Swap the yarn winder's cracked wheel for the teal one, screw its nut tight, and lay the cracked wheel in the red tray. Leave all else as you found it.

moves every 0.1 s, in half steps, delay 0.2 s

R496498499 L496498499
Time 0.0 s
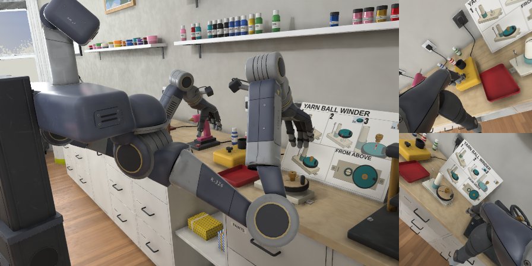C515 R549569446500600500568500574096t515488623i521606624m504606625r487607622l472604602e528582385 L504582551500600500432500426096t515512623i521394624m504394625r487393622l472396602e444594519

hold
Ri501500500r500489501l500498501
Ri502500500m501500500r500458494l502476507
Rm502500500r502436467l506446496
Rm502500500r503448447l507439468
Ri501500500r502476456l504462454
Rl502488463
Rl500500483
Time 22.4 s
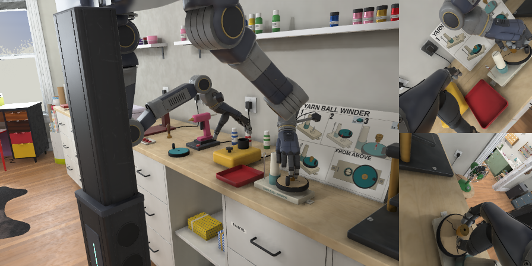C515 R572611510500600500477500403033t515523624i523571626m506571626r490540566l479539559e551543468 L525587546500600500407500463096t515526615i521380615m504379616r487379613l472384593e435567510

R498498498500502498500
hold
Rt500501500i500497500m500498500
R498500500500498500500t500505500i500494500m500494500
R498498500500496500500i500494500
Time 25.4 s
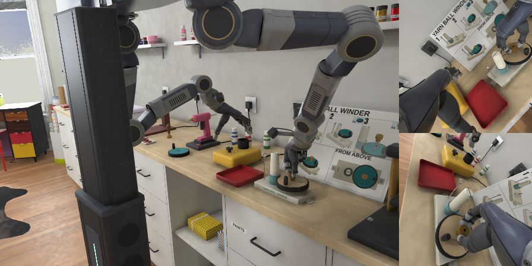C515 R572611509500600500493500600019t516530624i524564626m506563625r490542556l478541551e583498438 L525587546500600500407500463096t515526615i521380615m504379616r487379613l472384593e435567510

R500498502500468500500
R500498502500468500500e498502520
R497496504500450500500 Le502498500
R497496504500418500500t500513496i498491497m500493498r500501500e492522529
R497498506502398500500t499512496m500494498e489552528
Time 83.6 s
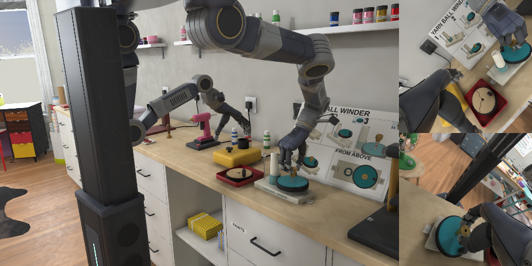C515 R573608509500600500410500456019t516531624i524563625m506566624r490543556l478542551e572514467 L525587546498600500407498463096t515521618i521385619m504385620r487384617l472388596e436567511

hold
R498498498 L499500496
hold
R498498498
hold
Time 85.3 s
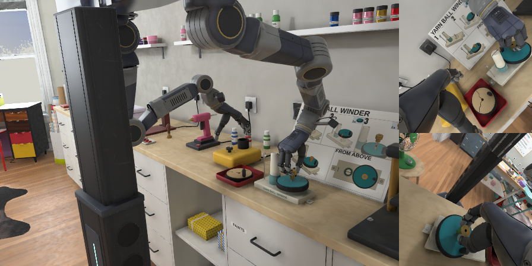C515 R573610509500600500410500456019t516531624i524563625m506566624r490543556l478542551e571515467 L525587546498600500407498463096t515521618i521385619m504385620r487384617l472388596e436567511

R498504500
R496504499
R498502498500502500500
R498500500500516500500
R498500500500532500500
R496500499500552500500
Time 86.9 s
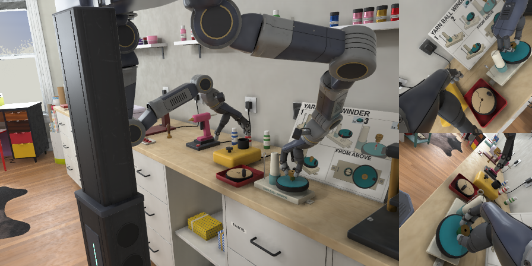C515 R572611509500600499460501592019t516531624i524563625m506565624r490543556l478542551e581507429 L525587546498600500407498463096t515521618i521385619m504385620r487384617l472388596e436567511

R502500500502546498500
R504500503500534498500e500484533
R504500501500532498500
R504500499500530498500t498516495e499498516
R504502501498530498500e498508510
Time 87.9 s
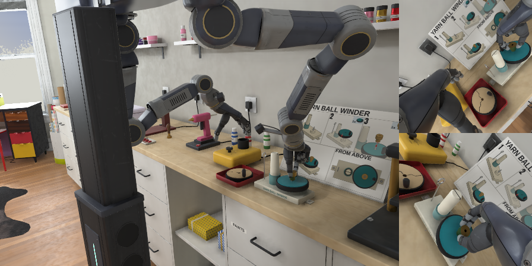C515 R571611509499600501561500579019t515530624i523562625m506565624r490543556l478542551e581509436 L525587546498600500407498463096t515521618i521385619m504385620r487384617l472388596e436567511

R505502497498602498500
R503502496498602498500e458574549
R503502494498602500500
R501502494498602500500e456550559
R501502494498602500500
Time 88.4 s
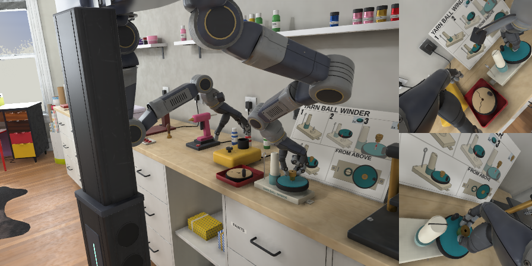C515 R572611510500600501600500495019t515530624i523562625m506565624r490543556l478542551e571531445 L525587546498600499407498463096t515521618i521385619m504385620r487384617l472388596e436567511

R499502494498602500500e458530559
R497502493500602500500
R497502493500602500500e468510553
R497502493500602502500
R495502495500586502500
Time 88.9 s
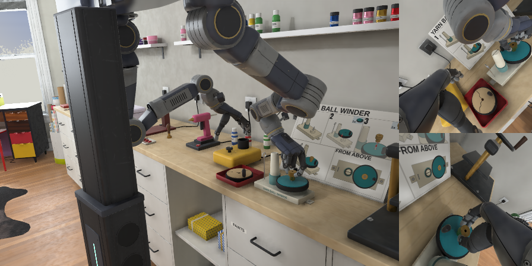C515 R572611510501600501560500420019t515530624i523562625m506565624r490543556l478542551e562538458 L525587546498600499407498463096t515521618i521385619m504385620r487384617l472388596e436567511

R493502495500556502500
R493502495500536502500
R494502497502528500500
R494502497502528500500e482512509
R494502499502528502500e463528511
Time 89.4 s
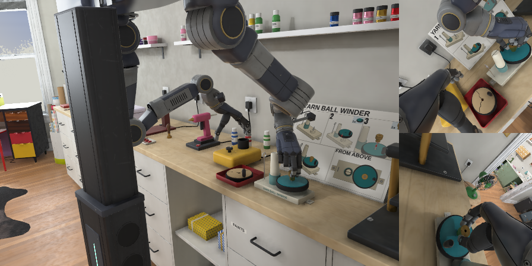C515 R573611509501600500496500400019t515530624i523562625m506565624r490543556l478542551e557538466 L525587546498600500407498463096t515521618i521385619m504385620r487384617l472388596e436567511

R494502499500528502500e450534517
R493502497500522500500e458526517
R493502497500510500500e478510508
hold
hold
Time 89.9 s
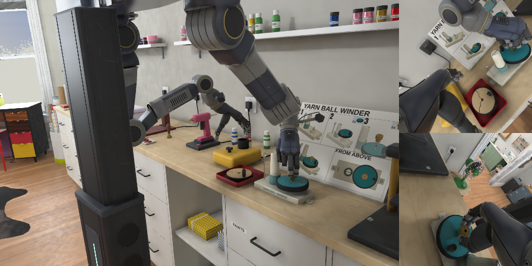C515 R573611509501600500471500404019t514530624i523562625m506565625r490543556l478542551e549544468 L525587546498600500407498463096t515521618i521385619m504385620r487384617l472388596e436567511

hold
R493502497500496502500t500508498i500498499m500496498
R493502497500490502500t500501500i500501500m500500501
R492502499500480500500t500499500i500502500m500502500
R493500497502464500500t499498500i500503500m500503500
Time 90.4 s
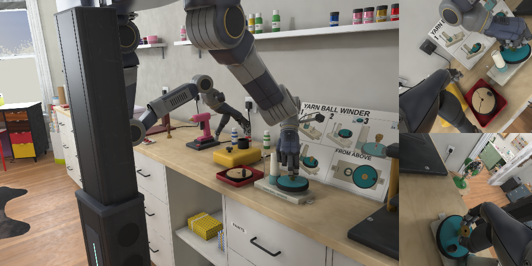C515 R573611509500600500474500404020t515529624i523563625m507565625r490543556l478542551e548545468 L525587546498600500407498463096t515521618i521385619m504385620r487384617l472388596e436567511

R496500497502434500500t499497500i500504500m500504500
R498502498500406500500t499495499i500505500m500504500r500499502l500499501
R498502498498396500500r501496504l501497503e504524444
R498500498500394500500t500497500i500503500m500501500r500499505l501498505
R498500498500394500500r500499503e510520423
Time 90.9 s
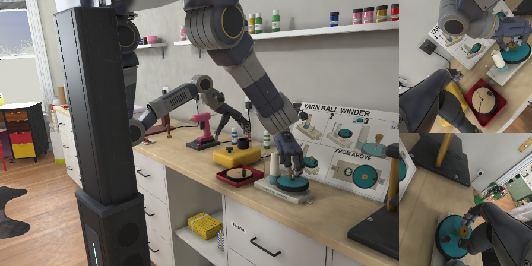C515 R572611509500600500540500409031t514524624i523569625m507570625r490542558l478540552e548550459 L525587546498600499407498463096t515521618i521385619m504385620r487384617l472388596e436567511

R496500499500394500500r500501505l500500502
R496500499500394500500l500501503e513506409
R498500500500396500500
R500500500500396500500r500500502l500500503e528480406
R498500500500394500500e546458409
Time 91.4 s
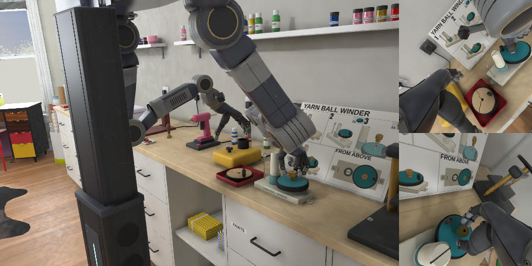C515 R572611509500600500599501486034t514522624i523570625m507571625r490541564l478540557e551553434 L525587546498600499407498463096t515521618i521385619m504385620r487384617l472388596e436567511

R498500498500394500500r500499501
R497500495500394500500r500499501l501500501e565416435
R499500496500394500500
R498500498500396500500e587370500
R500498500500404502500
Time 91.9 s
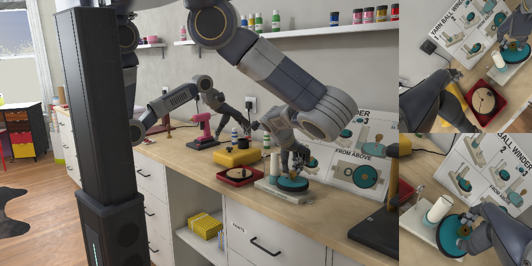C515 R571611509500600499570500571034t515522624i523570625m507571625r490540566l479539559e563541416 L525587546498600500407498463096t515521618i521385619m504385620r487384617l472388596e436567511

R502498500502414502500
R505494505502432500500
R507490507502456500500
R505490507502470500500e504450564
R499496504500474500500e500482535
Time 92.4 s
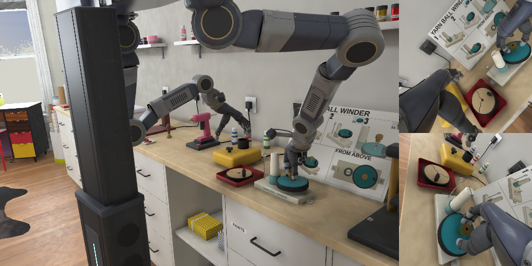C515 R572612509500600500495500600034t515522624i523570625m506571625r490540566l479539560e583500435 L526587546498600500407498463096t515521618i521385619m504385620r487384617l472388596e436567511

R496500499500474500500
R498500500500474500500
R500498500500474500500e498496520
R498498502500474500500e498500510
R498498502500456500500e497506518
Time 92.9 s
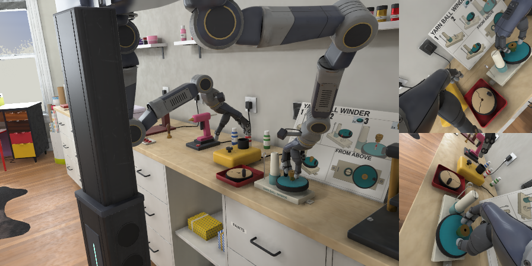C515 R572611509500600500473500596033t515522624i523570625m506570625r490540566l479539560e583496441 L525587546498600500407498463096t515521618i521385619m504385620r487384617l472388596e436567511

R496498501500422500500e494520533
R496498501500400500500m500501501e490546533
R498498500500396500500e485564536
R500500498498396500500e475570546
R498500498498394500500e465564565
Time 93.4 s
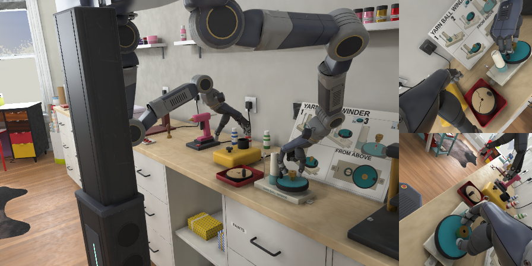C515 R572611509500600501414500551034t515522624i523570625m506571626r490540566l479539560e580505448 L525587546498600500407498463096t515521618i521385619m504385620r487384617l472388596e436567511

R496500497498394500500
R494500499500394500500e452528593
R494498501500418500500m500500499
R494498501500462500500
R496498499500490500500
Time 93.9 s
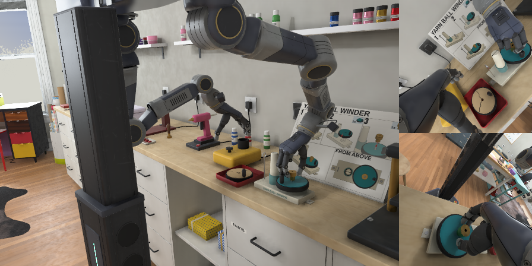C515 R572611509500600500408500460034t515522624i523570625m506571626r490540566l479539560e571515468 L525587546498600500407498463096t515521618i521385619m504385620r487384617l472388596e436567511

hold
hold
R498498500500502500500t500505500i500497500m500496500
R498498500500504500500
R496498499500508498500t500505500i500497500m500496500
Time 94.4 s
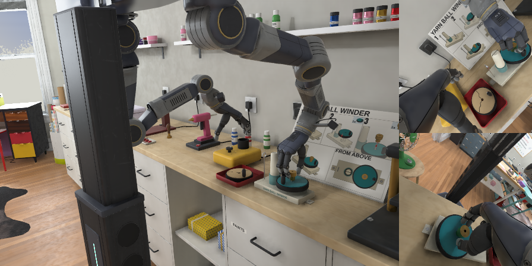C515 R572611509500600500410500457032t515523624i523570625m506570625r490540566l479539560e570515469 L525587546498600500407498463096t515521618i521385619m504385620r487384617l472388596e436567511

R496498499500510498500t500505500i500497500m500496500
R498498498500516500500t500505500i500497501m500496501
R498500498502530500500t500499500i500496501m500496501
R498500498502560500500t501501500i500498500m500499500
R499498496500590500500t501508498i500498499m500498498r500500499l500500499
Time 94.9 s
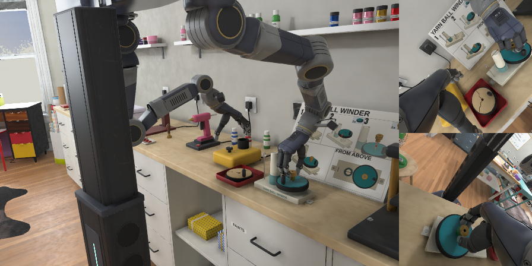C515 R572611509500600500404500471023t514528625i524566626m506565626r490540566l479539560e572515465 L525587546498600500407498463096t515521618i521385619m504385620r487384617l472388596e436567511

R498498498500604500500t502516496i499496498m500496497r500500497l500500497
R498498498502606500500t503520494i499494498m499493497
R498496500502606500500m499492497r500500497
R496496499500606500500i499493498m499491497r500500497l501501498
R496496501500608500500t502516495m500490497l501501498
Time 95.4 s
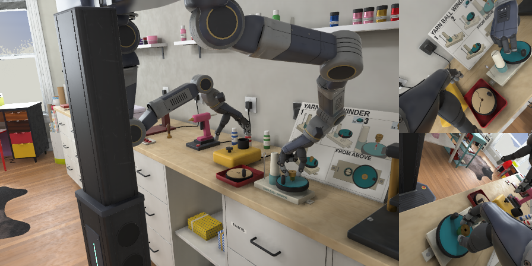C515 R572612509500600500415501552020t515530624i523564625m506565625r490540563l479539557e579513444 L526587546498600500407498463096t515521618i521385619m504385620r487384617l472388596e436567511

R498496502502602500500t502514496i499494498m500491497r500500497l501501498
R498496502502580500500t502516495i499493498r500500497l500500498
R498496502500556498500l500500498
R498496502500544498500m500491496r500501497l500500498
R498496502500542498500t501514496i499495498m500492497l500500498
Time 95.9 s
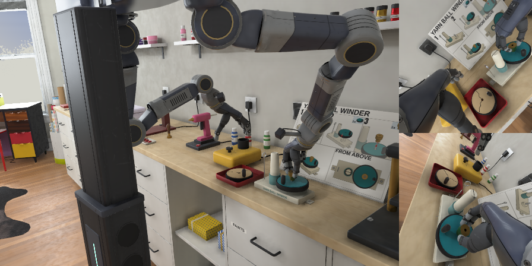C515 R572612509499600500491500600019t515530624i523564625m506565625r490540559l479540554e583501434 L525587546498600500407498463096t515521618i521385619m504385620r487384617l472388596e436567511

R499496504502550498500t501511497i500496499m500493498l500501498e499484536
R499496504502574500500t501512497r499501499e498506524
R500496502500596500500t501514496l500501499e496542501
R500498500498602498500t502516495i499496499m499493497r499501499e487592471
R500498500496604499500t502518495r500502499e475616471
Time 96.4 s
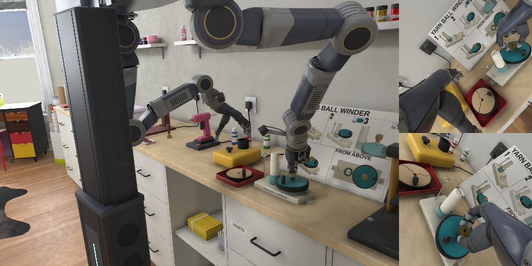C515 R572611509499600501543499590020t514528625i524563625m507564626r490541557l478541551e582498441 L525587546498600500407498463096t515521618i521385619m504385620r487384617l472388596e436567511

R500498500498606500500t503519494i499495498m499492496
R500498498498608500500e462586538
R502498498498608500500
R500496498498606498500t501516495i499495499m500492497e456562559
R500496498498606498500t501518495
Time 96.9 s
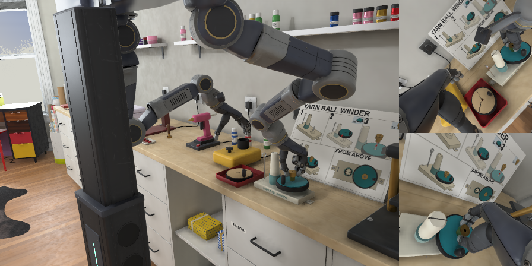C515 R572612509499600501600501501019t515529624i524563624m506564625r490543556l478542551e573528443 L525587546498600500407498463096t515521618i521385619m504385620r487384617l472388596e436567511

R500498498498606500500e458538563
R499498496500606500500
R499496496500604500500m500491496e465516556
R499498496498604500500
R499498496498598500500
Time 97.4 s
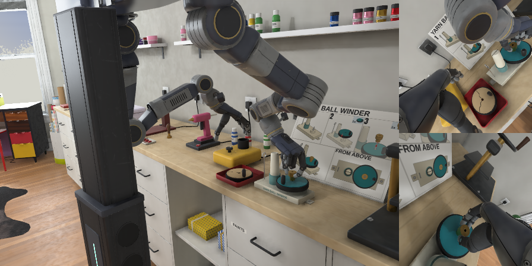C515 R572611509500600501553501415019t515530625i524563625m506565625r490543556l478542551e562538459 L525587546498600500407498463096t515521618i521385619m504385620r487384617l472388596e436567511

R497496495500570500500
R497496495500542500500
R497498495500530500500e500492510
R498496498502528498500e494500509
R498496500502528498500e474522507
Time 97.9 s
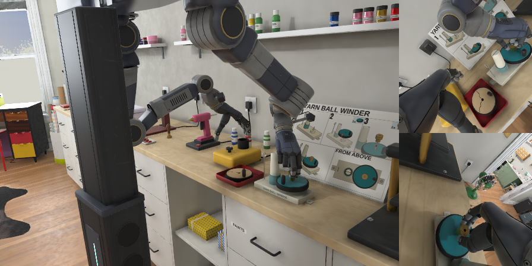C515 R572612509500600499497499400020t515529625i524563625m506564625r490543556l478542551e557538466 L525587546498600500407498463096t515521618i521385619m504385620r487384617l472388596e436567511

R498496500502526500500e457534510
R498496498500526500500e452530517
R497498495500516498500
R497498495500504498500
hold
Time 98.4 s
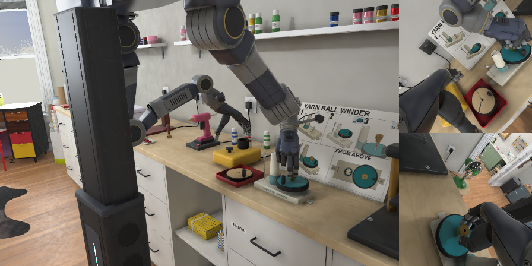C515 R572612509500600500470500404020t515529625i524563625m506564625r490543556l478542551e549544468 L525587546498600500407498463096t515521618i521385619m504385620r487384617l472388596e436567511

hold
R498496498500494500500t500510497i499497499m500496498
R498498498500490500500t500501500i500499500m500499500
R496498497502478498500t500499500i500502500m500501500
R498498498502462498500t500498500i500503500m500503500
R500500498500432498500t499498499i500504500m500505500
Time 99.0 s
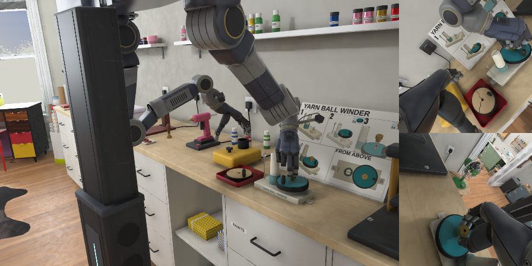C515 R572611509500600499475499403022t516527625i524563625m507564625r490543556l478542551e549545468 L525587546498600500407498463096t515521618i521385619m504385620r487384617l472388596e436567511

R502500498500404498500t498495499i500506500m500506500r500499502l500499501
R502498500502394500500i500504500r500498504l500498504
R500498500500394500500t499498500i500503500r500497505l500499503
R500498500500394498500r500498506l501499505e508520424
R498498500500394500500r500500504
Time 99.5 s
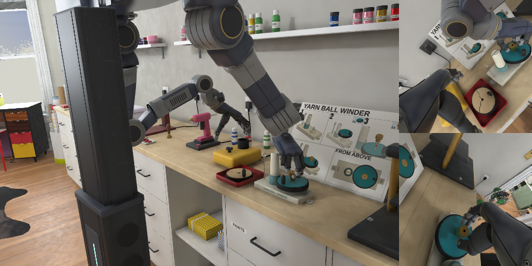C515 R572611509499600500549501413034t515521624i524570625m507570625r490542558l478540553e548552455 L525587546498600499407498463096t515521618i521385619m504385620r487384617l472388596e436567511

R498500500500394500500t500501500r500500504l500500503e513508407
R498500500500394500500l500500502e520494402
R498498500500394500500r500500502l500500502e529478402
R498498500500396500500e542460408
R498500498500396500500r500500501e556438417
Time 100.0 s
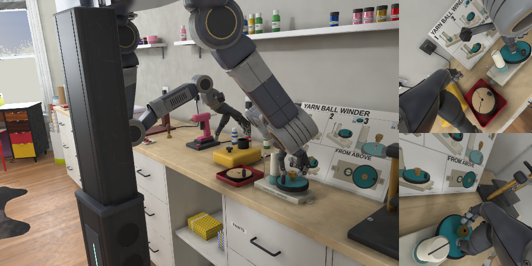C515 R572611509499600500600501497033t515522625i524571625m507571625r490540565l478540558e553552429 L525587546498600499407498463096t515521618i521385619m504385620r487384617l472388596e436567511

R499500496500394500500
R498500498500394500500l501499501e577394460
R498500498500396502500
R500500498500404502500
R502498500502412502500
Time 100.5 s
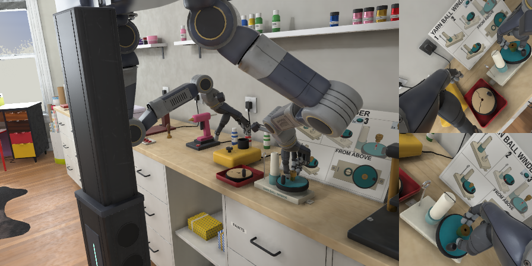C515 R571612509500600499555501584033t515522625i524571625m507571625r490540566l479539559e572527416 L525587546498600500407498463096t515521618i521385619m504385620r487384617l472388596e436567511

R503494505502430500500
R508488510504456501500m500499500
R505490507502472500500e505454562
R500494502500476500500e500482533
R498498498500474500500
